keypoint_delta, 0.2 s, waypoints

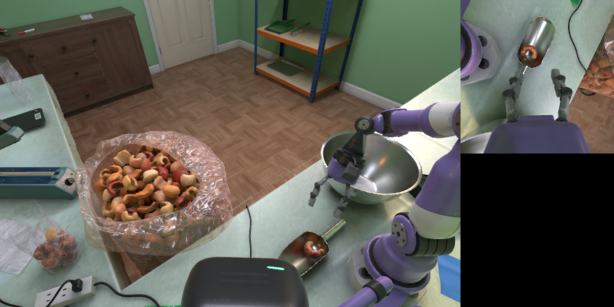R 199 514 357, -38 83 -41, -89 -20 41, 50. Camera 1388, -4 68 74, 100 6 0

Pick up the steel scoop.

R498515485520494489537530520
